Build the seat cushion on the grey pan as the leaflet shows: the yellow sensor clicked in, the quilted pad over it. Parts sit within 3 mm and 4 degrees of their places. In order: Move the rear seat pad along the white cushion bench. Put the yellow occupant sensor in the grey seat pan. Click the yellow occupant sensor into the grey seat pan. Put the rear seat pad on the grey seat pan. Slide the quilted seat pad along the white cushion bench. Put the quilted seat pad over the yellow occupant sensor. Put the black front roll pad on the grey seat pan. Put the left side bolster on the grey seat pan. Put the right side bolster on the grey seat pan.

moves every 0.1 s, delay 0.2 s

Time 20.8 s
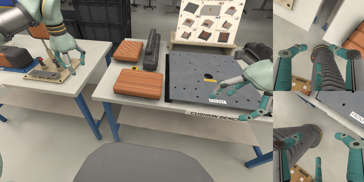C546 R575576313471596505594529484100t500442646i550529647m450529647e636551265 L429580368500600500568500574070t500543647i537479647m463478647e388537312 E509546

L500499499
hold
R500499499
B501499500
B506495500
B515489500
L502499501 B524481499
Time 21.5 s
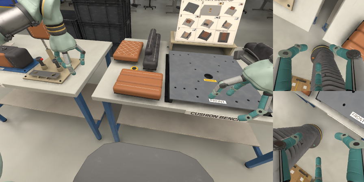C546 R575576313471596505594529485100t500442646i550529647m450529647e636551265 L428580368500600500568499574070t500543647i537479647m463478647e389536312 E509546

B532474499
B540468499
B546464499
B551460498
B554458498
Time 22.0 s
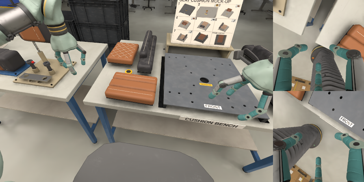C546 R575576314471596505594529484100t500442646i550529647m450529647e638551267 L429580369500600500568500574070t500543647i537479647m463478647e391537315 E509546

B557456499
B557456499
B556456499
B553458498
B549461498
